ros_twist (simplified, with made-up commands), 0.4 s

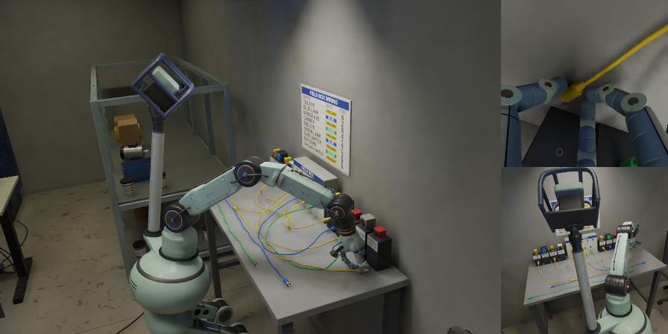R 440 -520 15, 21 -15 -97, 34 94 -7, 19, tips 0 -29 144, 7 7 146, -9 10 148. Base. Camera -449 -1506 937, 41 84 -37, 88 -46 -7

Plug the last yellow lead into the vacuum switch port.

twist: {linear: {x: -0.001, y: -0.002, z: 0.027}, angular: {x: -0.01, y: -0.01, z: -0.04}}
gripper: {position: 0.016}
thumb: {thumb_x: 0.000, thumb_y: 0.000, thumb_z: 0.000}
index: {index_x: -0.035, index_y: -0.051, index_z: -0.014}
middle: {middle_x: 0.012, middle_y: -0.030, middle_z: -0.011}
cmd_vel: {linear: {x: 0.000, y: 0.000}, angular: {z: 0.000}}
